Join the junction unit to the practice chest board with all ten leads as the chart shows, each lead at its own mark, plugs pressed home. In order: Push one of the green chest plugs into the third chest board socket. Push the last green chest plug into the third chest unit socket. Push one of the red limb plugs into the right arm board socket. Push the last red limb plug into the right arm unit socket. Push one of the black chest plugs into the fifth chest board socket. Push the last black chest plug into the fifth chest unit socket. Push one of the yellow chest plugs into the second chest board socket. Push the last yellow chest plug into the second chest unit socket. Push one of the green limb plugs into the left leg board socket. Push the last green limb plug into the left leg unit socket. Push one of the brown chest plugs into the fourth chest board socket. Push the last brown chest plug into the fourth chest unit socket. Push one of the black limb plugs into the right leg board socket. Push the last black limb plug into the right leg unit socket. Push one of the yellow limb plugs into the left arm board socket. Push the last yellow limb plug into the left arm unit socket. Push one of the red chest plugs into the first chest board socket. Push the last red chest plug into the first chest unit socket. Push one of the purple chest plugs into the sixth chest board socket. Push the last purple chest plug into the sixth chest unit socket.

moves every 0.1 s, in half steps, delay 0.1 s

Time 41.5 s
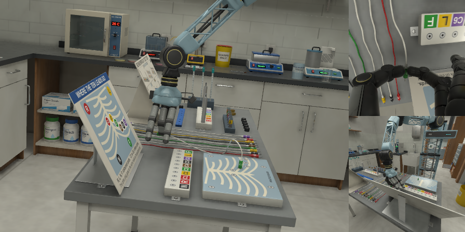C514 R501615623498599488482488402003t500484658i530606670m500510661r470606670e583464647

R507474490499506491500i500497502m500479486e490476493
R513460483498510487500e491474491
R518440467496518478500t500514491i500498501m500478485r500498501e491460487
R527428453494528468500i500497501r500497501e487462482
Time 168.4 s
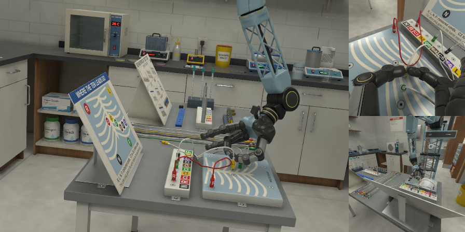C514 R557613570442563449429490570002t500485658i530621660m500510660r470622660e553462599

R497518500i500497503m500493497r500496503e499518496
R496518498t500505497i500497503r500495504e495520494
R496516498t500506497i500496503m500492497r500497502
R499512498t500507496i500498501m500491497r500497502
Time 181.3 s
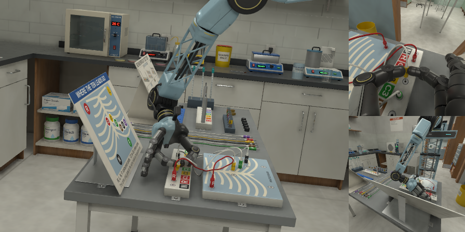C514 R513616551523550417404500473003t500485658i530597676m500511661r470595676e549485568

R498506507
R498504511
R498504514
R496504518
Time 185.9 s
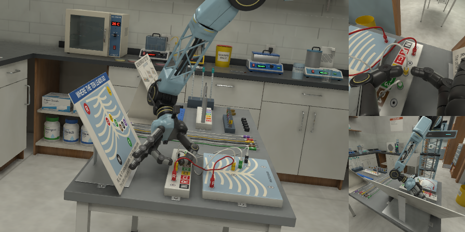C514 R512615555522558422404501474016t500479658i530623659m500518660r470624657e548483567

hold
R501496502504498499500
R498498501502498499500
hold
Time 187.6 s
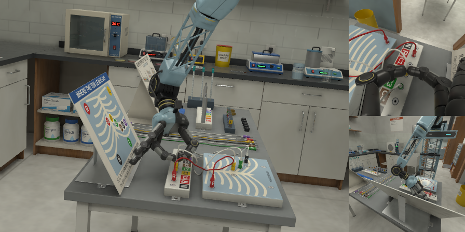C514 R512612555521563426404501473000t500487659i530622660m500510661r470624657e547475560

R500510500i500499501m500491495r500494505
R500514500m500490495r500495504
R500518500t500507496i500499500r500495504
R500520497i500499501m500489494r500496503
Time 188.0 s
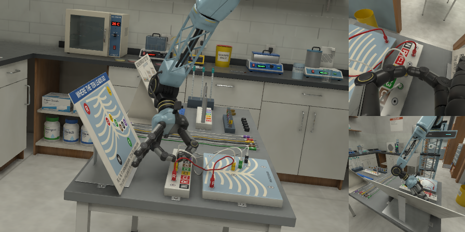C514 R512613555522563426404501473000t500487658i530620662m500510661r470617663e547476561

R502520496t500508496i500499501m500488494r500496503
Ri500496503m500487493r500497502
R500516500t500509496i500498501r500497502
R500516503t500509495i500499501m500486492r500497502
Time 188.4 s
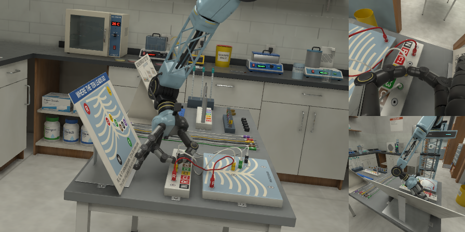C514 R512614555522563426404501473000t500486658i530616664m500510661r470613666e547477561

Rt500510495i500497502m500485492
R501516504
Rt500511494i500498502m500484491r500498502
R500516503i500497502m500483490r500497502
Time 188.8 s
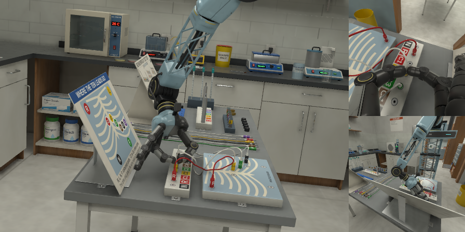C514 R512614555522563426404501473000t500486658i530613666m500510661r470611668e547477561

hold
Rt500512493i500498501m500482489
Ri500499501r500499500
R500512503t500507495i500503498m500489492r500504497
R500506503t500497499i500509493m500502497r500512492
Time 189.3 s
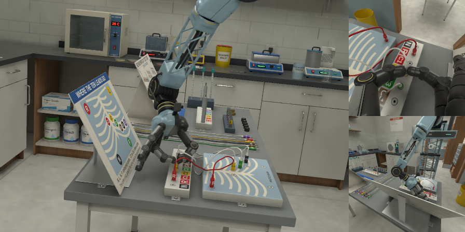C514 R512614555522563426404501473000t500486658i530611668m500510660r470607670e547477561

R500498503t500489501i500511491m500512499r500514490
R500486503t500488502i500511491m500514501r500513490
R500466503t500489501
R499448508t500495500m500505501
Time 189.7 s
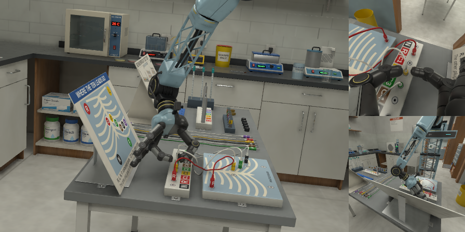C514 R512613555521563426404501473020t500477659i530623659m500520660r470623659e547476561

R494430526t500499499m500501500
R497422544501504502500
R516434555508516501500
R540452558515530504500
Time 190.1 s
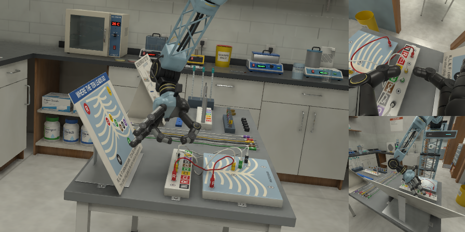C514 R511599561519564426403500476025t500475658i530625657m500523660r470625657e546465561

R553464555519538506500e505404504
R562470561524544505500
R571478570528550502500
R581486577532556499500
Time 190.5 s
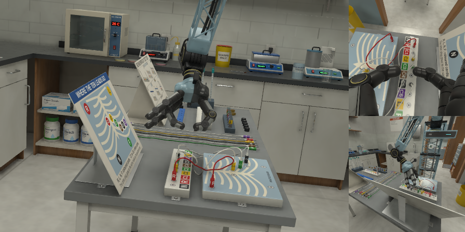C514 R522592574496575434400498504025t500475658i530625657m500523660r470625657e547445562

R588492587532560496500
R596498598534564492500e510454497
R597502605533564488500e507470492
R597506605534564485500e504484492
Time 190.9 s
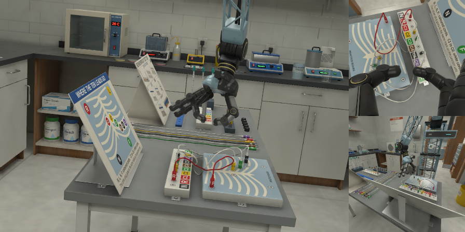C514 R539591593475588459411495545025t500475658i530625657m500523660r470625657e550432562

R593508603530562483500e501494494
R594510605529562482500e499504498
R592512606526560478500e499510508
R591516607524560475500e497516517
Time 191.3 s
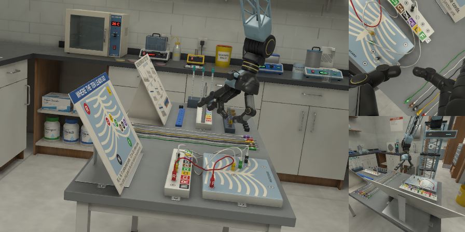C514 R559592614474596489437492578025t500475658i530625657m500523660r470625657e550430562

R588522607520558476500e495524531
R584530605517554475500e497532550
R572554591513544481500e494552559
R557574575510532483500e494574559
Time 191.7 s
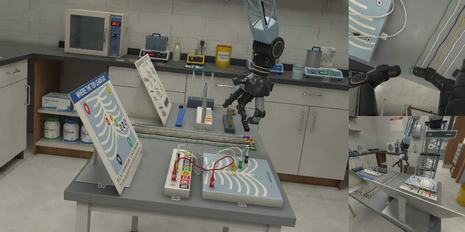C514 R577597635489599508470489595025t500475658i530625657m500523660r470625657e550434570

R542580554506522488500e492578543
R524570537504514492500e495572531
R514552519502508496500
R507532512
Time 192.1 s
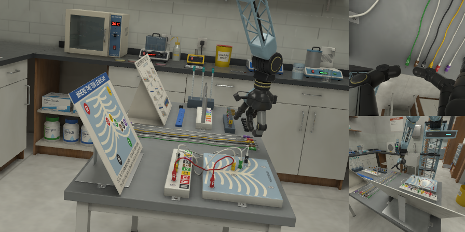C514 R585611646498599512483488598025t500475658i530625657m500523660r470625657e549448581

R502516506
R500506503
hold
hold
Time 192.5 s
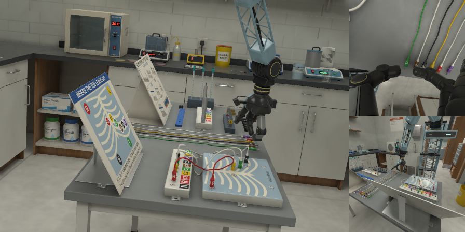C514 R586614647498599512484488598025t500475658i530625657m500523660r470625657e549452583

R500508500
R500520503
R498536504500498500500
R498548504
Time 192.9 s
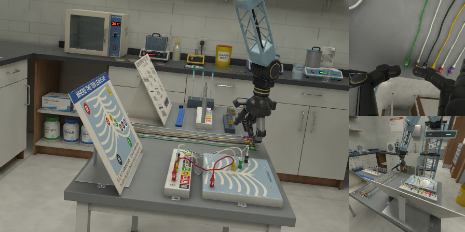C514 R586617647498599512484488598025t500475658i530625657m500523660r470625657e549454583

R498546501e496552495
R500538500e499546491
R500524500e499532491
R500518500e500516500
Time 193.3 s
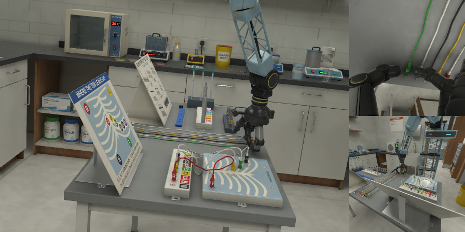C514 R585625647499599512483488598025t500475658i530625657m500523660r470625657e549462583

R499510496e499508496
R499502491e499502491
R502502489e498506487
R500500490e499502491
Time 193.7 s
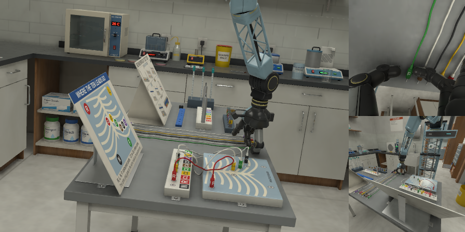C514 R585627646498599512483488598024t500476657i530625657m500523660r470625657e548465583

Re499500496
hold
R501502504
R501504509
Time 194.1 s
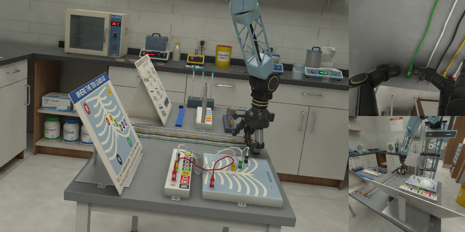C514 R585627646498599512483487598024t500476657i530625657m500523660r470625657e548465581

R500502510
R500502507
Rt500499501
hold
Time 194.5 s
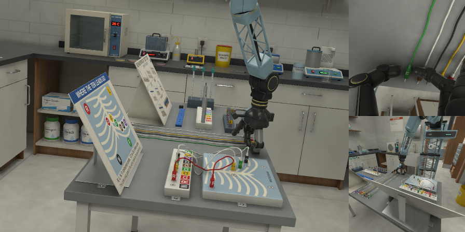C514 R585627647498599512483488598024t500476657i530625657m500523660r470625657e549465583

hold
R501502502t500503501m500497500
R502502506t500504501m500495500
R501502509t500504501m500495500
R501502509t500503500m500495500
R500502507t500503500m500495500
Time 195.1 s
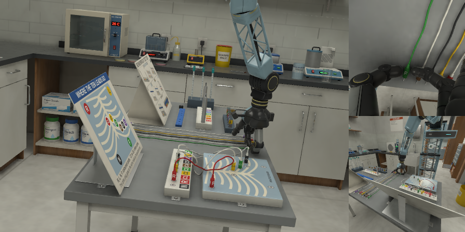C514 R586627648498599512483488598015t500479657i530625657m500518660r470625657e549465584

Rm500495500
Rt500503500m500496500
Rt500504500m500496500
Rm500496500
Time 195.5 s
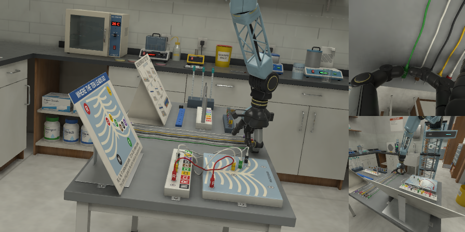C514 R586627649498599512483487598008t500482657i530625657m500513660r470625657e549465584

Rt500501499i500498502m500496498r500498501
Ri500497503r500497502
Rt500503498m500494497r500496503
R502496499t500503499m500495498r500496504
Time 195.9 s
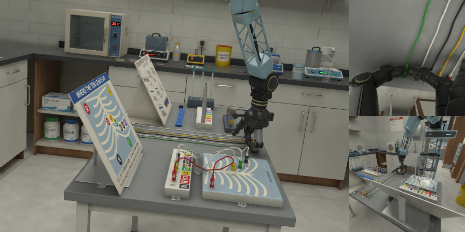C514 R586627649498599512483487598006t500483657i530623659m500512659r470622659e549465584

R502490499
R500482500i500499501r500496503
R500472500t500503499i500498502m500495498r500499501
R497458500t500504498i500496503m500494497r500498501
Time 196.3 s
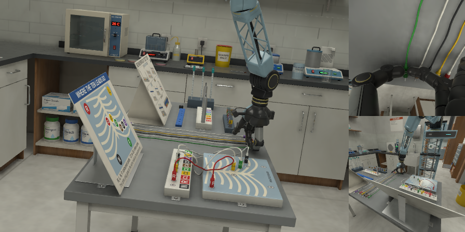C514 R586625649498599512483487598004t500483657i530621660m500511659r470618663e549463584

R499446498i500495504m500493497r500495503e499452488
R500450500t500505498i500495504m500492496r500495504e500458490
R500460500i500494504m500491496r500492505e501462494
R501478502t500506497m500490495r500492505e502478503
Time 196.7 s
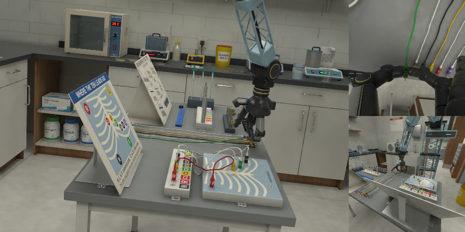C514 R586615648498599513483487598004t500483658i530616665m500510660r470614666e549455583

Rt500507496i500495503m500489494r500494504e500490500
Rt500508496i500493505r500493504
Ri500492505m500488493r500493504
R500500500
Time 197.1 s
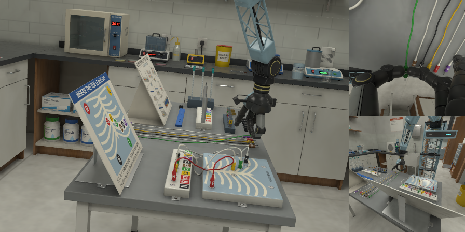C514 R586614648498599512483487598003t500484658i530608670m500510660r470605671e549452583

Rt500509495i500496502m500487492r500494503
R500496500501496502500i500495502r500494503
R502490499501488504500
R504478499497478510500i500495502r500497501
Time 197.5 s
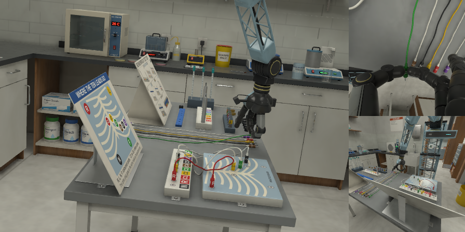C514 R586613649497599513481487597003t500484658i530601674m500511660r470597675e549452583

R507466500495464514500i500495502m500485491r500498501
R510450503491448521500t500511494m500483489
R511434502486434528500i500498501m500482488e509496543
R512418503478422534500t500512493i500501500m500481488r500501499e520486582
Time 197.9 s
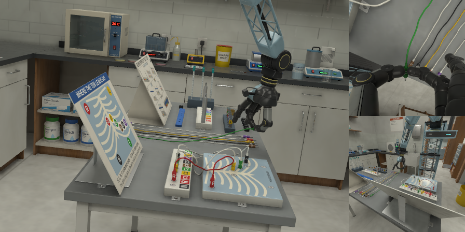C514 R586605648484599506456488589003t500484658i530595676m500510660r470595676e549452582

R510410503467412536500i500503499m500480487r500503498e530480609
R507414492458418538500t500512493i500504498r500504498e542478628
R503430473448436538500t500513492m500479486r500504498e545488626
R497464438451476531500i500503499r500503499e536504593
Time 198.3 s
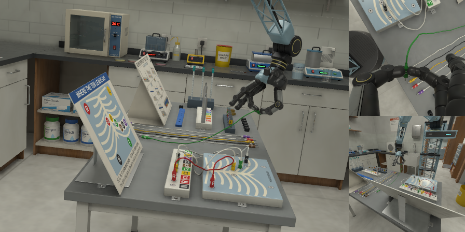C514 R587588646467590470417488555003t500484658i530599674m500510660r470598675e554449599

R489506399463524520500t500514492m500478485
R480532371473556510500
R476532359477566509500t500515491i500498500m500477484r500499500e503506510
R479530359478564511500m500476483r500498501e500522507
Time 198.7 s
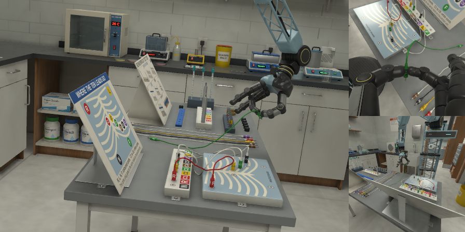C514 R584589625449576459429491570003t500485658i530601674m500511661r470600674e558449611

R479530359482562513500t500515490i500498501m500475482
R479532362485556513500
R480532374487548512500t500516490i500498501m500474481r500498501e500568507
R483540396490538510500
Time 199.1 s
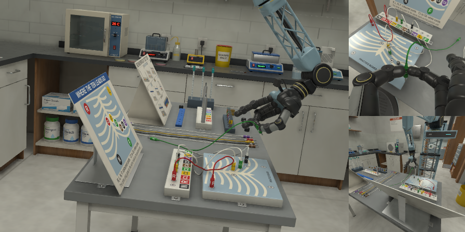C514 R579595599430567476464495593003t500485658i530599674m500511661r470599675e558455612

R487546421493528508500t500517489i500497501m500473480r500497501
R493544446496518505500
R496532468498510504500
R497518485
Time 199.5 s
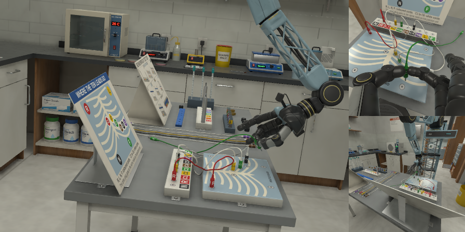C514 R577604585423563487481497598003t500485658i530596675m500511661r470595676e558470612

Rt500514491i500497501m500477483r500498501
Rt500510494i500494503m500482488r500494502
Rt500507495m500486491r500495502
Ri500499501r500499501
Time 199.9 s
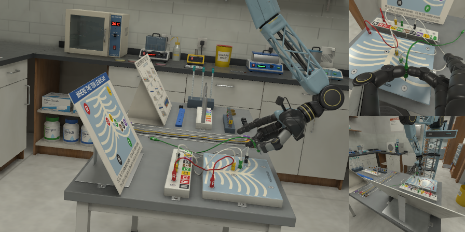C514 R576605583423562487482497598003t500485658i530592677m500511661r470592677e559473612

R502502499i500502499r500502500
R510516500
R516530501
R518540501i500502499r500501499
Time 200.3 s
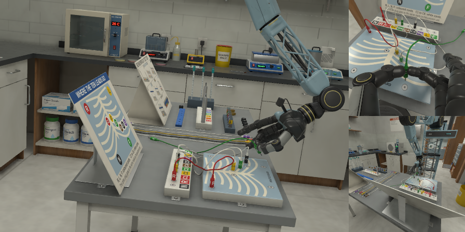C514 R578607583423562487481497598003t500484658i530593677m500510661r470593677e559474612

R511540502e507546500
R507532500e505536496
R500522500e502518499
R500512500e502510499
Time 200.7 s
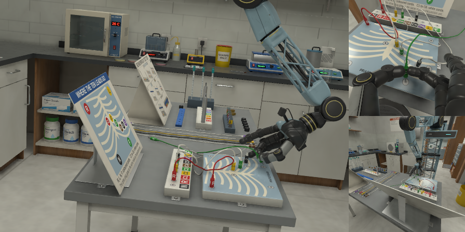C514 R580614584423562487481498598003t500484658i530594676m500510661r470594676e560483613

R501510502e500508497
R503508500
R503508500
R508504501
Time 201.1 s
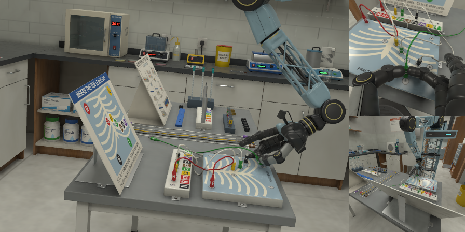C514 R580616584423562487481498598003t500484658i530594676m500511660r470594676e561485613

R514502502t500509495m500485490
R520500503
R520498503
R522498503t500510494m500482488
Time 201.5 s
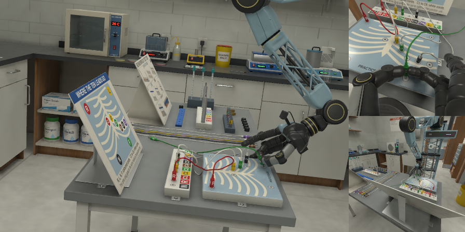C514 R582616584423562487481497598003t500484658i530594676m500511660r470594676e561486613

R521500502t500512493m500480486
R520502503t500514492m500477484
R518502504t500516490m500474481
R514502502t500517489m500472478
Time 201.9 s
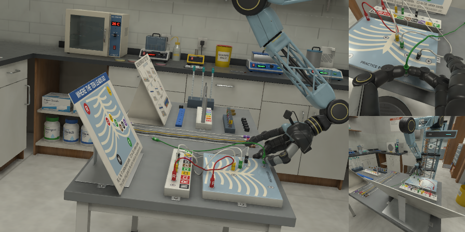C514 R585616585422562487481497598004t500484658i530594676m500511661r470594676e562488614

hold
Rt500516490m500474481
Rt500516489m500474480
Rt500517489m500472479
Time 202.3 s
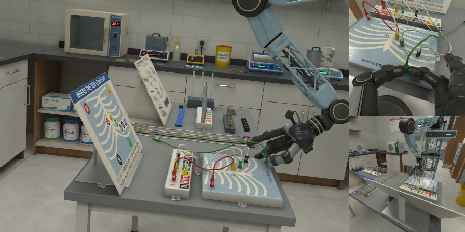C514 R586616585423562487481498598003t500484658i530594676m500511661r470594676e563489615

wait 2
R500494500
R500484500
R496472498500500503500t500516490m500474481
R490464497498498507500t500513492i500497501m500479485r500497501
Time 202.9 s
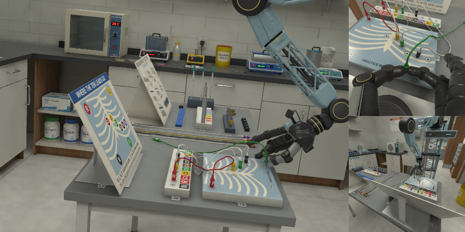C514 R586615585423562487481498598003t500484659i530594676m500511661r470594676e563488615

R478460494496492515500t500509494i500495502m500484489r500495502
R467460492495490524500t500508495i500497501m500486491r500497501e506494515
R467470492497490522500t500509495i500501500m500485490r500501500e517502527
R478482497497494517500t500511494i500503499m500482488e519500536
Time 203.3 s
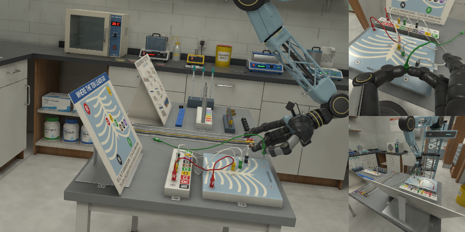C514 R582607584418555483478498597003t500484659i530591678m500511661r470591677e562484616

R490492500498496511500t500513492m500480486r500503499
Rt500512492r500501500
R499498498t500509495i500499501m500485491r500499501
Rt500508495m500486491r500499500
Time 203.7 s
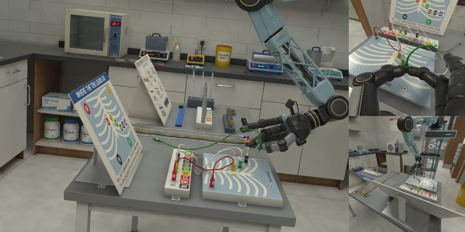C514 R579604583415548479475497597003t500484659i530593677m500511661r470594677e565485621

Ri500500499r500500499
Ri500501499r500501499
R504506502500502500500e510504517
R514518505500504500500e533520545
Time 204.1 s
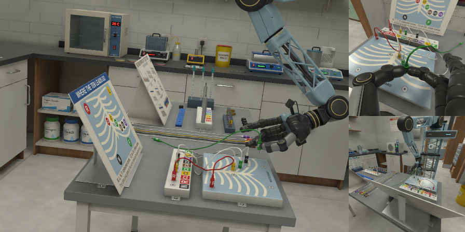C514 R579604583414548479475497597003t500484659i530593677m500511661r470593676e565485621

R524526510500508500500e552532568
R535532511500508500500t500509495i500501500m500485490r500501500e561538577
R530532510500506500500t500508495m500486491e555540559
R516532505e534534530
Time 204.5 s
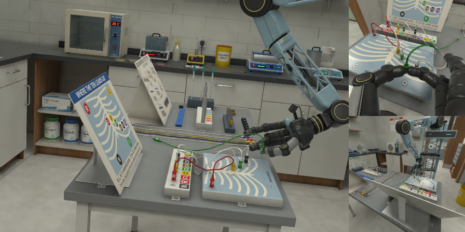C514 R583609584414548483479497598003t500484659i530594676m500511661r470594676e574490632

R503528500
R500524500
R502516499
R501512502
